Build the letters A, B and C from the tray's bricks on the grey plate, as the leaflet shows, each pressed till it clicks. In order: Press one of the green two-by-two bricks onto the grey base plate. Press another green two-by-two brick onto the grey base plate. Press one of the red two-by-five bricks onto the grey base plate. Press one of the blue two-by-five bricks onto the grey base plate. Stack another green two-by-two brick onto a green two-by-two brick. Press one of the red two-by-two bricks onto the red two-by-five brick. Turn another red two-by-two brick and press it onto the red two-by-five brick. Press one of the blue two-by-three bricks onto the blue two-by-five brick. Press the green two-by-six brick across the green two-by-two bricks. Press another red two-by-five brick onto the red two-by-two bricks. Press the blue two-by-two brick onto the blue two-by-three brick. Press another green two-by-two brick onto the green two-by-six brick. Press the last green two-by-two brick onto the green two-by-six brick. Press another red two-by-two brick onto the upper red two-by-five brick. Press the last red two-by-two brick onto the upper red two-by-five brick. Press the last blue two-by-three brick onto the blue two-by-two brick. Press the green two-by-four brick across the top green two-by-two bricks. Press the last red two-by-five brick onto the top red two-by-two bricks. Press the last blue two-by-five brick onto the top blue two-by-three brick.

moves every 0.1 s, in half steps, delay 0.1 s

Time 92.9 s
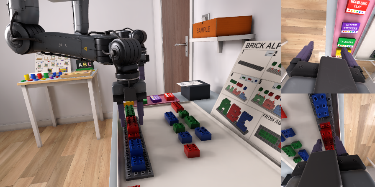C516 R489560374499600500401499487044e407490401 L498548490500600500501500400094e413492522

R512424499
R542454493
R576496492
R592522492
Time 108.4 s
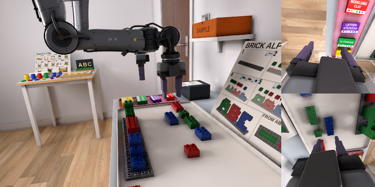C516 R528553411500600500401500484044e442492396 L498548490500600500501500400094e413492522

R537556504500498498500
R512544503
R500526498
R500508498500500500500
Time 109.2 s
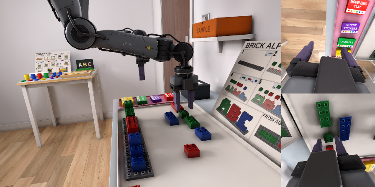C516 R538566412500600500402500482044e452489404 L498548490500600500501500400094e413492522

R500530502
R500518502
hold
hold
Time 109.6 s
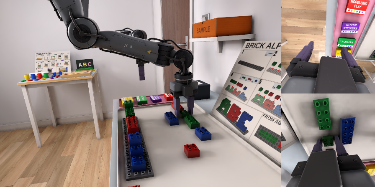C516 R537572412500600500402500482044e453489406 L498548490500600500501500400094e413492522

R500500500500500500472
hold
hold
hold
hold
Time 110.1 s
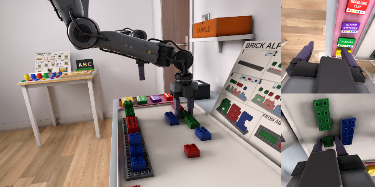C516 R537573412500600500402500482037e454489406 L498548490500600500501500400094e413492522

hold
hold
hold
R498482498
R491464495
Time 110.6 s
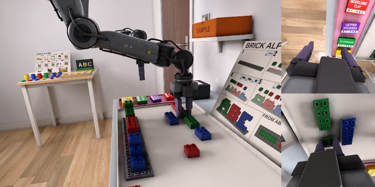C516 R537572412500600500402500482030e454489406 L498548490500600500501500400094e413492522

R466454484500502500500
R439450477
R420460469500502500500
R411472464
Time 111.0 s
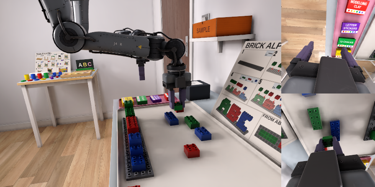C516 R528561408501600500401501483030e443492401 L498548490500600500501500400094e413492522

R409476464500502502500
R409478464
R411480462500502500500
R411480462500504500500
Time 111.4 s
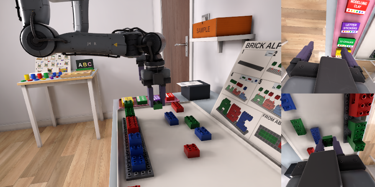C516 R508556400501600500401501484031e423493393 L498548490500600500501500400094e413492522

R409480464
R416486465
R439502473498502502500
R464516486
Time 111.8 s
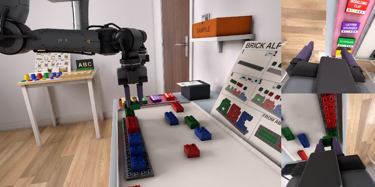C516 R489553392500600500401501486030e403489389 L498548490500600500501500400094e413492522

R487512493
R496504498
hold
hold
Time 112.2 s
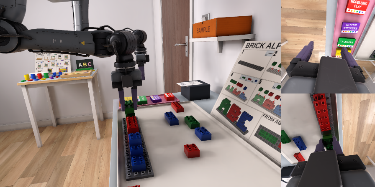C516 R486555391500600500401500487030e399488391 L498548490500600500501500400094e413492522

R502506500
R502510500
R498506500
R494506501
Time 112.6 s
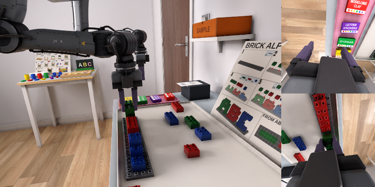C516 R486555391500600500401500487030e400488392 L498548490500600500501500400094e413492522

R500508502
R504508502500500500500
hold
R500512500
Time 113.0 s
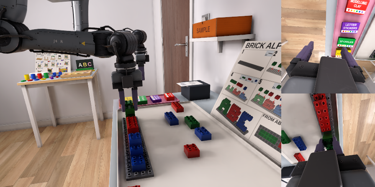C516 R486555391500600501401500487030e400488392 L498548490500600500501500400094e413492522

R496520500
R494526501
R492528501
hold
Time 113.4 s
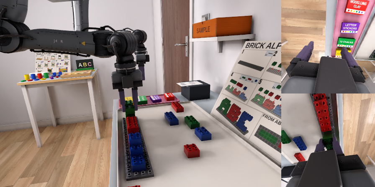C516 R487555391500600501401500487030e399488393 L498548490500600500501500400094e413492522

hold
hold
R496516502
R498504502
R500504502
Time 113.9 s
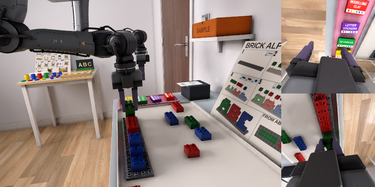C516 R487555391501600500401501487030e399488393 L498548490500600500501500400094e413492522

R500506502
R496506500
R492506501
R498506502
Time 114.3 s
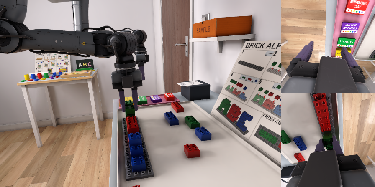C516 R486555391500600500401500487030e399488393 L498548490500600500501500400094e413492522

R504506504
R500506504
R492508505
R494508503
